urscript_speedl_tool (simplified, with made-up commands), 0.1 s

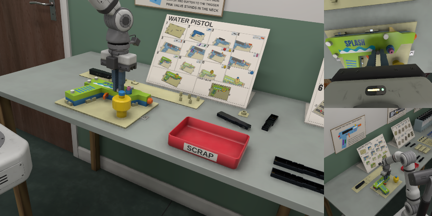R -122 347 839, 0 100 0, 88 0 -47, 12. Base. Camera 397, 3 44 90, 100 -8 0

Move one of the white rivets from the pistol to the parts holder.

speedl(in_tool([0.015, 0.012, -0.130, 0.00, 0.00, 0.00]), a=5)
rq_move(255)
set_base([0.000, 0.000, 0.00])
